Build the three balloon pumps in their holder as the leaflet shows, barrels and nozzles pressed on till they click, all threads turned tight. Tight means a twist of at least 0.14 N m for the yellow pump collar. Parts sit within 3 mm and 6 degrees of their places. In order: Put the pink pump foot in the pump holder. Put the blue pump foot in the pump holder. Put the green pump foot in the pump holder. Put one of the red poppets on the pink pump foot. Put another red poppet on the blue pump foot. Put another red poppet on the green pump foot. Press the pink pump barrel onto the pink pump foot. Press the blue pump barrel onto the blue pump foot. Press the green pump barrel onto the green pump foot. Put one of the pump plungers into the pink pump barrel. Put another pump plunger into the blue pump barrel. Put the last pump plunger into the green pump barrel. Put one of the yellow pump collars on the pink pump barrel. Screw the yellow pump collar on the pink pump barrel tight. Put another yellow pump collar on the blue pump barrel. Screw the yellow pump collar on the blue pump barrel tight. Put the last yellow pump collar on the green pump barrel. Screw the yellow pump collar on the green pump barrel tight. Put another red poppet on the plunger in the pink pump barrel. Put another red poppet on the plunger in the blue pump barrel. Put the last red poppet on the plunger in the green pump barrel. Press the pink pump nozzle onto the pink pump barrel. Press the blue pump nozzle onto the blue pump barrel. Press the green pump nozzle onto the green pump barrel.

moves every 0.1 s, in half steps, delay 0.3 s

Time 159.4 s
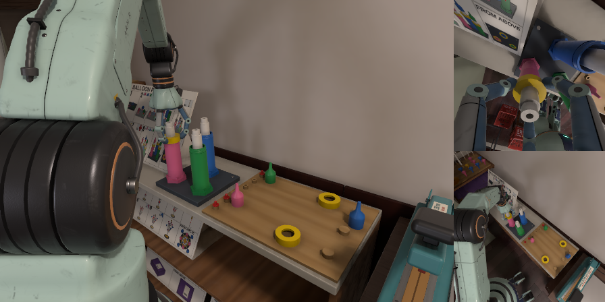C524 R454573451500600501561501421049t500468646i529516646m471516646e463468375

Rt500497500i503501500m498501500
Rt500496500i503502500m497501500
hold
hold
Rm499501500
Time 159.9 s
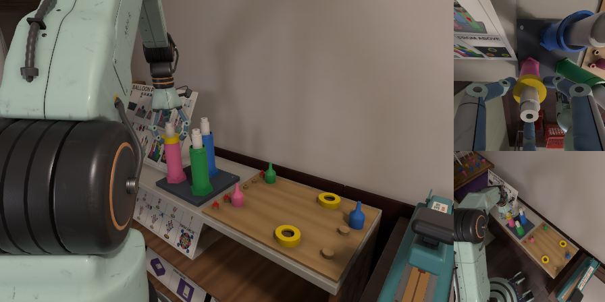C524 R454573451499600501533501406054t500465646i531517646m469517646e463468375

R499500498500496500500t500499500i501501500
R500500500500480500500t500498500m499501500
R500498500500458500500m499501500
R500500500500430500500
R498500501500408500500
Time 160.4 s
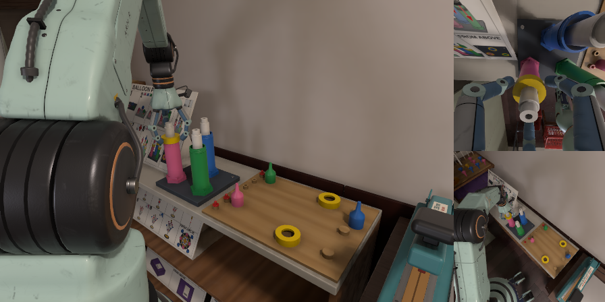C524 R454573451499600501536501407059t500463646i533519646m467518646e463468375

R498500501500398500500
R500500500500396500500t500500501
R500500500500392500500
R500500500500392500500
R500500500500392500500
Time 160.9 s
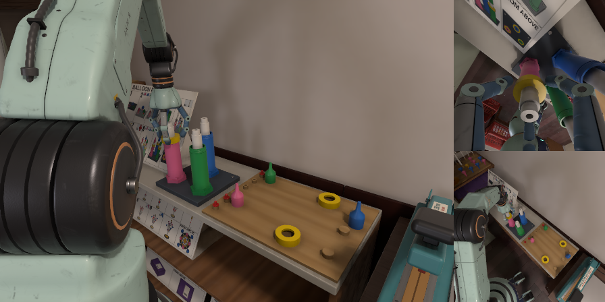C524 R454573451500600500595500468061t500461646i533519646m466519646e463468375

R500500500500394500500
R500500500500394500500
R499500498500394500500
R499500498499392498500
R500500500499392498500
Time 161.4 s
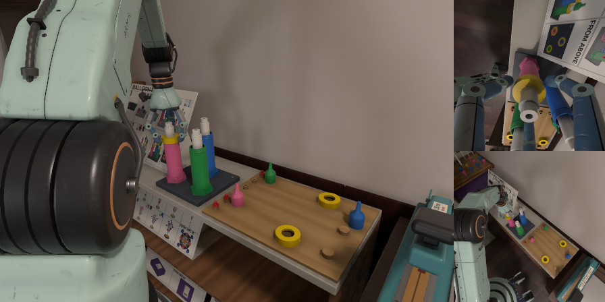C524 R454573451500600500583500556061t500461647i533519646m466519646e463468375

R500500500498392501500
R500500500498394501500
R500500500500394500500
R500500500500392500500
R499500498500392500500
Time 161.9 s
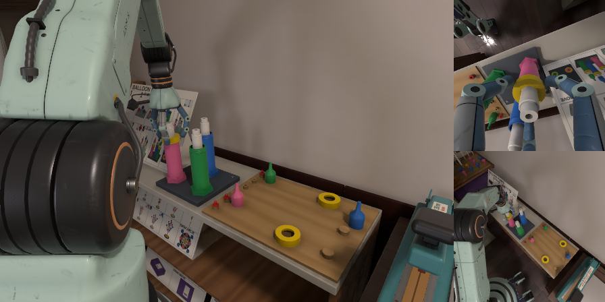C524 R454573451501600500494500600061t500461647i533519646m466519646e463468375

R502500499500394500500
R502500499500394500500
R502500499500394500500
R500500500500396500500
R500500500500400500500
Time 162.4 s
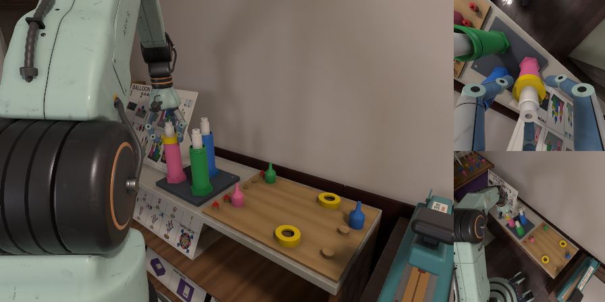C524 R454573451501600501412500547061t500461647i533519646m466519646e463467375

R500500500500420500500
R500500500500442500500t500506500i496498501m504498501
R500500500500464500500
Rt500506499i496498500m504498500
R500500500500514500500t500502499i499499499m502499499
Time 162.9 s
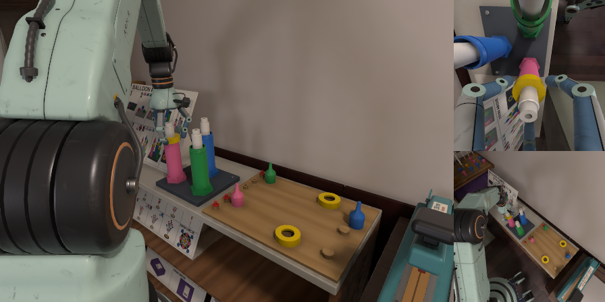C524 R454573451500600502409501458060t500463647i533519646m467519646e463467375

R500500500500540500500t500508497i490494496m511494496
R500502500500570500500t500516495i481489492m520488492
R500500500500592500500t500523491i472485487m527483487
R500500500500600500500t500523491i472486487m527483487
R498500501500604500500t500522491i473486488m526483487
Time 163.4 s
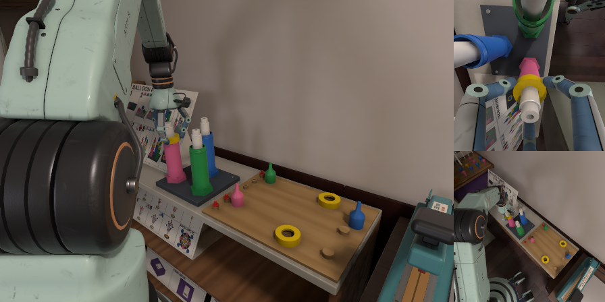C524 R454573451500600502404500473051t500467646i530516646m471518646e463467375

R498500501500608500500t500520492i475487489m524484488
R500500500500608500500t500519493i477488490m523484489
R500500500500606500500
R500500500500608500500i478488491m523485490
R498500501500608500500t500518493m522485490
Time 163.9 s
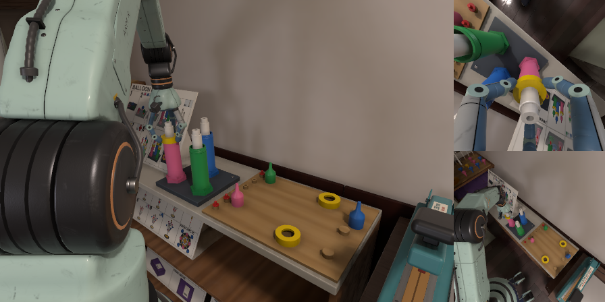C524 R454573451501600501431500572049t500468646i528516646m471517646e463468375

R498500501500608500500
R500500500500608500500
R501500502500608500500
R501500502500608500500
R500500500500606500500
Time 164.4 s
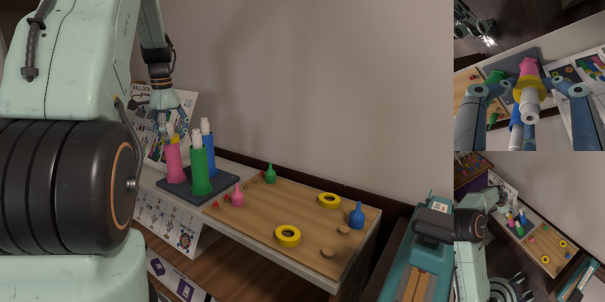C524 R453573451501600500526500597049t500468646i528516646m471517646e463468375

R500500500502606499500
R502500499502608499500
R502502499501606502500
R501504502501608502500
R501504502500608500500
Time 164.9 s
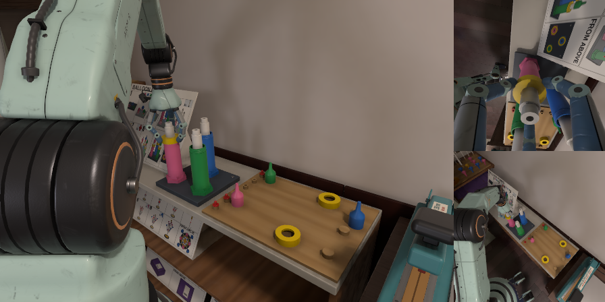C524 R454573451501600500593499538049t500468646i528516646m471517646e463469376

R500504500500608500500
R500506500500606500500
R502504499500598500500i476491491m520482491
R502504499500582500500
R500504500500560500500i474493491m518481491
